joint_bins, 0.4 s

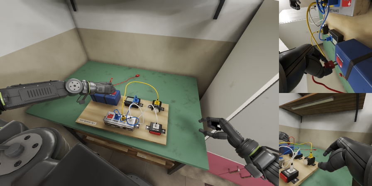R joints 49 73 -73 132 24 -1 79, 411 -83 161, 6 79 -61, 77 35 54, 11, tips 13 22 105, 13 56 105, 6 36 62, -8 34 56, -18 33 50. L joints 82 107 -104 124 124 -12 -116, 434 396 124, 80 21 -56, -25 97 2, 7, tips 13 -26 105, 13 -54 105, 5 -38 52, -8 -36 47, -18 -35 43. Torso joints 674. Base. Head 29 46. Camera 123 39 546, 61 33 -72, 48 -88 0

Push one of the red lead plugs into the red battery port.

128 128 128 128 128 128 128 37 128 128 128 128 128 128 128 128 128 128 128 128 128 128 128 137 127 116 125 136 128 116 0 128 128 128 128 128 128 128 128 128 128 128 128 128 128 128 128 128 128 128 128 128
